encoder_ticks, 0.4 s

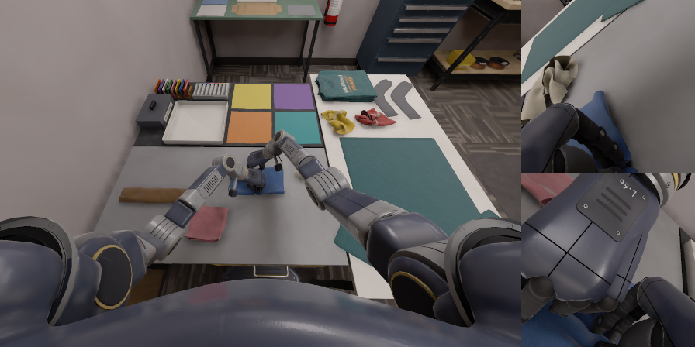R joints -11 51 -21 13 60 -61 -97, 542 22 776, 0 0 -100, -5 100 0, 0, tips 14 36 124, 25 50 125, 4 50 125, -10 43 56, -22 42 50. L joints 20 26 -53 60 58 -62 -75, 447 18 776, 1 0 -100, -6 100 -1, 0, tips 15 -36 125, 24 -50 125, 7 -51 126, -10 -43 56, -22 -41 51. Torso joints 686. Base. Head 0 60. Camera 98 0 1530, 50 0 -87, 0 -100 0
1920,2628,1813,2193,2731,1355,941,0,14,36,124,25,50,125,4,50,125,-10,43,56,-22,42,50,2278,2343,1441,2733,2705,1338,1200,0,15,-36,125,24,-50,125,7,-51,126,-10,-43,56,-22,-41,51,686,0,0,2048,2049,2731

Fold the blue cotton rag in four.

1933,2609,1804,2241,2718,1340,967,0,18,63,113,20,38,120,5,38,118,-10,43,56,-22,42,50,2283,2340,1440,2745,2700,1329,1207,0,18,-64,113,20,-37,119,5,-37,118,-10,-43,56,-21,-41,51,685,0,0,2048,2051,2731
